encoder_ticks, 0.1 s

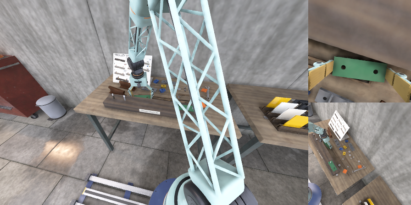R joints -5 33 111 -12 28 36, 780 40 16, 14 -8 -99, 36 93 -3, 155. Torso joints 10. Base. Head -20 42. Camera 59 182 597, 70 -25 -66, -34 -94 0
1986,2428,3312,1916,2371,2461,155,10,0,0,2048,1824,2522

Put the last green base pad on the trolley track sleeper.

1986,2426,3311,1917,2373,2459,145,10,0,0,2048,1824,2522
